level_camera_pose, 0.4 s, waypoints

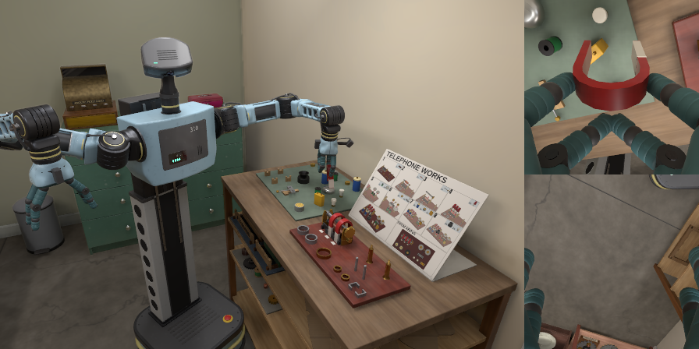R -484 423 733, 0 100 1, 68 -1 74, 112, tips 19 -66 131, 19 66 131, -19 66 131, -19 -66 131. L 237 537 1238, -2 99 15, -1 15 -99, 48, tips 19 31 130, 19 -33 131, -19 -5 130, -19 5 130. Base. Camera 735, 0 41 91, 100 1 0
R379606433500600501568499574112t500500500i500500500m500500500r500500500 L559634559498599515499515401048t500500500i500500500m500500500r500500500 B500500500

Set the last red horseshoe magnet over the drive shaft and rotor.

L559634542496599515438509422033t500482496i500529492m500523486r500477486
